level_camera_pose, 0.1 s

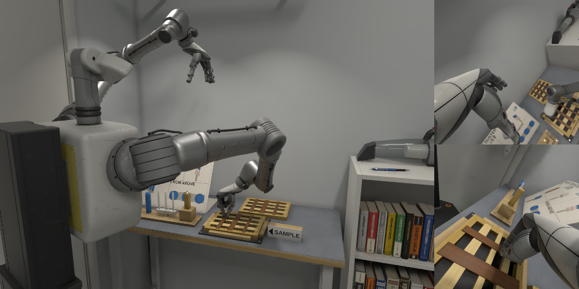R 31 563 1248, -5 100 -4, -94 -4 34, 0, tips 17 42 134, 18 53 135, 7 47 75, -11 43 67. L -64 -10 1261, 0 100 0, -65 0 -76, 104, tips 9 10 133, 25 -112 135, 6 -113 135, -11 -113 131. Base. Camera 602, 0 20 98, 100 1 0
R508641562495600496406496534000t500500500i500500500m500500500r500500500 L484498565500600500435500424104t500500500i500500500m500500500r500500500 B500500500

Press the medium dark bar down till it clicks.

R508644562495600496406497534000t503527489i505476488m500500497r500500497 L484498566500600500435500424104
